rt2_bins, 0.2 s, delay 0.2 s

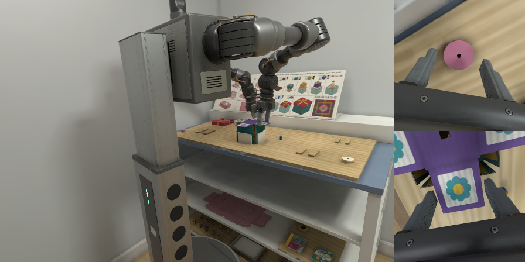R 484 -65 129, -1 12 -99, 99 13 0, 71. L 700 140 71, 20 -14 -97, -57 -82 0, 64. Base. Camera -465 -725 416, 59 76 -27, 78 -62 -8

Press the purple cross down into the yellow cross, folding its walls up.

0 126 141 133 123 127 128 91 128 128 128 128 128 128 106 128 128 128
